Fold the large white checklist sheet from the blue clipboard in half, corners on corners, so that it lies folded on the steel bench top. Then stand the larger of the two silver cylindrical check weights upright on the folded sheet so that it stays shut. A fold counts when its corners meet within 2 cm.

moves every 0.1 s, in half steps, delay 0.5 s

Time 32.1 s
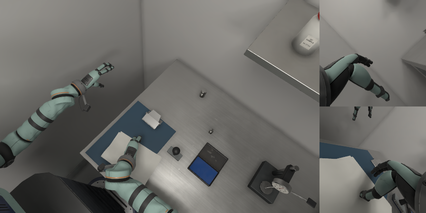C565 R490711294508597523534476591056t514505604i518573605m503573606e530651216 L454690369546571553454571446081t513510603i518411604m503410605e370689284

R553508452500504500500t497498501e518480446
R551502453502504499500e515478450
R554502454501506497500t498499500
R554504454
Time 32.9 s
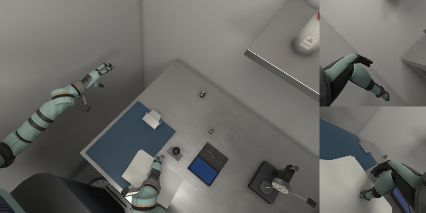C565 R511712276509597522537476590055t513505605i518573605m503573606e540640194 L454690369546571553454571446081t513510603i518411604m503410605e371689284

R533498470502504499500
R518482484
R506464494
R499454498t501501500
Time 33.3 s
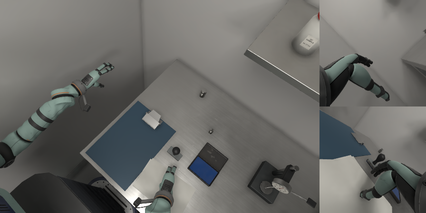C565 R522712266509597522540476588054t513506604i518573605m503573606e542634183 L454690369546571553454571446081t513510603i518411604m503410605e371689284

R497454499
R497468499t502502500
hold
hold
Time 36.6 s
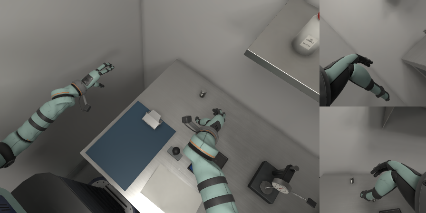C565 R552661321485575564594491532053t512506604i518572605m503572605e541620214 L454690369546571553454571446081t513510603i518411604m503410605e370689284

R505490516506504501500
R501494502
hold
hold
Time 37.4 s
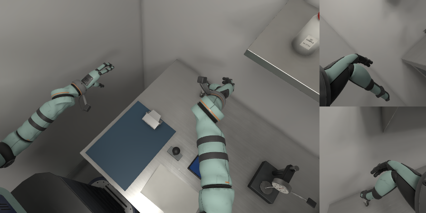C565 R558652343487562577599500517053t512506604i518572605m503572605e533620231 L454690369546571553454571446081t513510603i518411604m503410605e370689284

R499522498e497560502 L499522498e503524501
R499534498e498576501 L499534498e503538501
R499542498e499580503 L499540498e503544501
R501552497e497584502 L499548498e503546501
R499544498e498574504 L499544498e503544501
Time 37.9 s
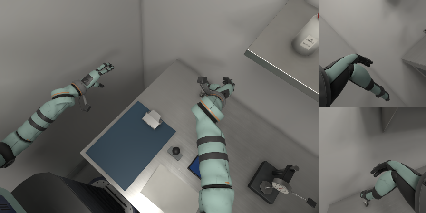C565 R558653343487562578599500517053t512506604i518572605m503572605e532623231 L454691369546571553454571446081t513510603i518411604m503410605e370690284

R497536499e500564504 L499538498e504542502
R499536498e500562504 L499536498e504542502
R498538497e500564504 L499536498e504542502
R498536497e500560504 L499534498e502542503
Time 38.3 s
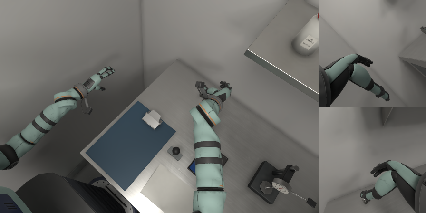C565 R559662343487562577599500517053t512506604i518572605m503572605e532640231 L454700369546571553454570446081t513510603i518411604m503410605e371699283

R499536498e502560506 L501536497e502542503
R497538499501500502500e500562507 L499538498e502544503
R499538498e500564507 L499538498e504544502
R499532498500500500500e501560509 L499534498500500500500e502544503
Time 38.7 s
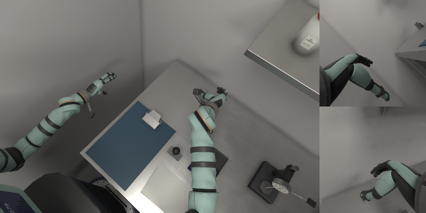C565 R559672343487562577599500517053t512506604i518572605m503572605e532655232 L454710370546571553454570446081t513510603i518411604m503410605e371708283

R499534498e501564509 L499536498e502544503
R499538498e498568508 L499538498e502546503
R499536498e498568508 L499536498e504546502
R498534497e496570509 L499536498e504544502
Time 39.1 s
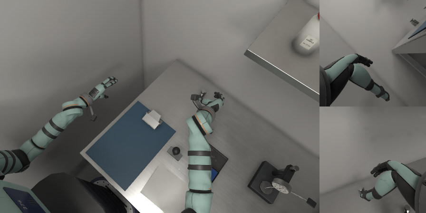C565 R558682343486562577599501517053t512506604i518572605m503572605e533668232 L454719369546571553454570446081t513510603i518411604m503410605e371718283

R496534498e493572512 L499534498e502544503
R498526497e492570514 L499526498e503544505
R498514497e492562517 L499516498e504540507
R499500498502500499500e486542516 L499504498502500499500e503522505
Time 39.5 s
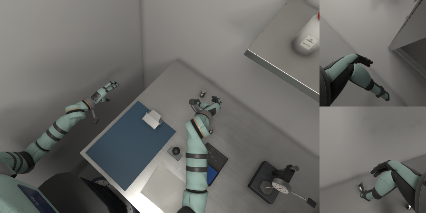C565 R559690343486562577599501517053t512506604i518572605m503572605e533683234 L454728369546571553454570446081t513510603i518411604m503410605e371728283

Re486518511 L499496498
hold
R501498497
hold
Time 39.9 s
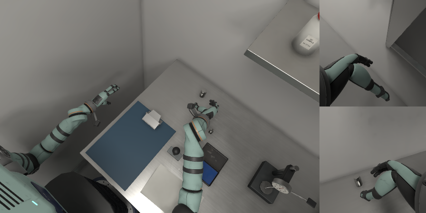C565 R558697343486562577599501517053t512506604i518572605m503572605e532698236 L454735369546571553454570446081t513510603i518411604m503410605e371737284

hold
hold
L499498498
R498498497
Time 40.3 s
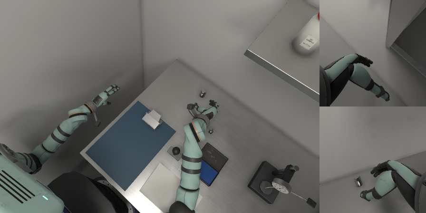C565 R558697343487562578599500517053t512506604i518572605m503572605e531700237 L454735369546570554454571446081t513510603i518411604m503410605e371738284

Re511492498
Re532468487
R499498498e546446480
Re546432480
Re541428483
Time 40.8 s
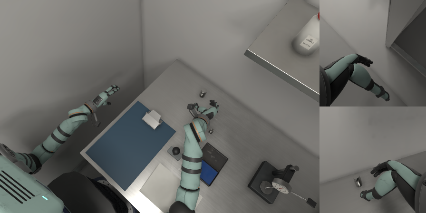C565 R559697343487562578599500517053t512506604i518572605m503572605e531700237 L454735369546571554454571446081t513510603i518411604m503410605e371738284

Re533424488
Re526424493
Re518424498
R499498498e511426502
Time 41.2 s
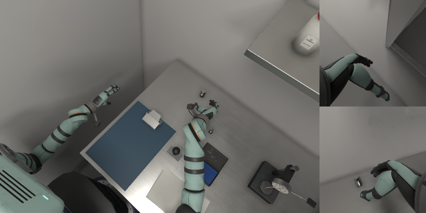C565 R558697343487562578599500517053t512506604i518572605m503572605e539690233 L454735369546571554454571446081t513510603i518411604m503410605e371738284

Re505424508
Re501442509
hold
R500498496
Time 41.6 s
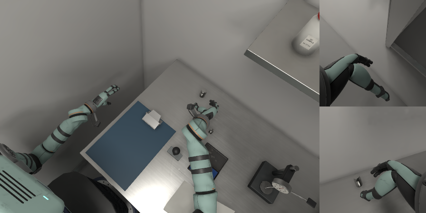C565 R559697343487561578599500517053t512506604i518572605m503572605e545673231 L454735369546571554454571446081t513510603i518411604m503410605e371738284

hold
R499498498
hold
hold
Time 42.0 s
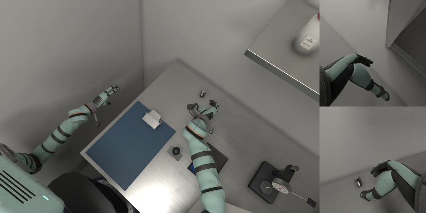C565 R559697343487561578599500517053t512506604i518572605m503572605e546662231 L454735369546571554454571446081t513510603i518411604m503410605e371738284

hold
hold
hold
hold
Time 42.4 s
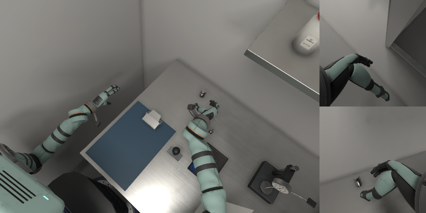C565 R559697343486562578599500517053t512506604i518572605m503572605e546662231 L454735369546571554454571446081t513510603i518411604m503410605e371738284

hold
hold
E498500
E481500
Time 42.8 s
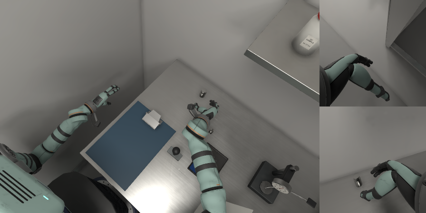C565 R559697343486562578599500517053t512506604i518572605m503572605e546662231 L454735369546571554454571446081t513510603i518411604m503410605e371738284

E452500
E418500
E393500
E384500
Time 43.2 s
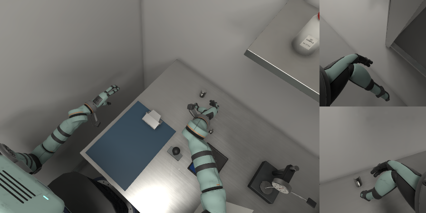C565 R559697343486562578599500517053t512506604i518572605m503572605e546662231 L454735369546571554454571446081t513510603i518411604m503410605e371738284

E394500
E422500
hold
hold
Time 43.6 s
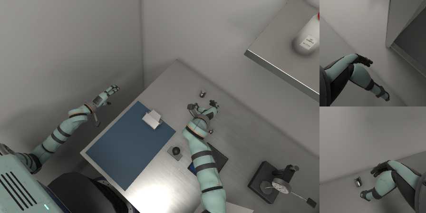C565 R559697343486562578599500517053t512506604i518572605m503572605e546662231 L454735369546571554454571446081t513510603i518411604m503410605e371738284

hold
hold
hold
hold
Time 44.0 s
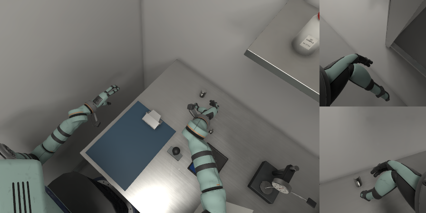C565 R559697343486562578599500517053t512506604i518572605m503572605e546662231 L454735369546571554454571446081t513510603i518411604m503410605e371738284

hold
R497480501501500496500
R494410519511496487500
R484300537524492472500
R468224534531492462500e483410520
R460246514528494465500
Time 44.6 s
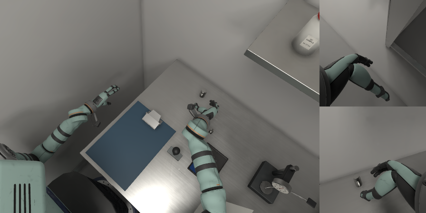C565 R559697343486562578599500517053t512506604i518572605m503572605e546662231 L454735369546571554454571446081t513510603i518411604m503410605e371738284

R470344501520498477500
R488440498
hold
hold
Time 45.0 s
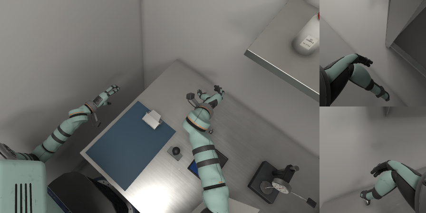C565 R556659350493551586596480520053t512506604i518572605m503572605e544649234 L454735369546571554454571446081t513510603i518411604m503410605e371738284

R499498497
hold
hold
R497496495
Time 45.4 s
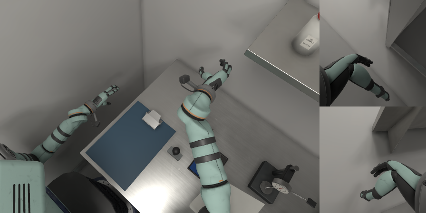C565 R552639350497544590593469518053t513506604i518572605m503572605e543643235 L454735369546571554454571446081t513510603i518411604m503410605e371739284

hold
hold
hold
hold
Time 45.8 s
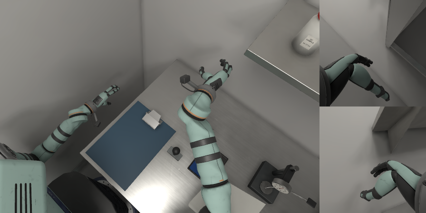C565 R552639350497544590593469518053t513506604i518572605m503572605e543643235 L454735369546571554454571446081t513510603i518411604m503410605e371739284

hold
hold
hold
hold
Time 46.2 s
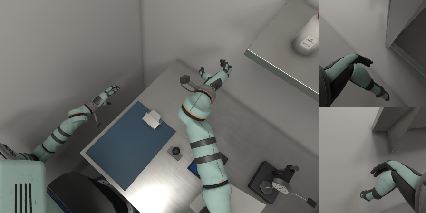C565 R552639350497544590593469518053t513506604i518572605m503572605e543643234 L454735369546571554454571446081t513510603i518411604m503410605e371739284

hold
hold
hold
hold
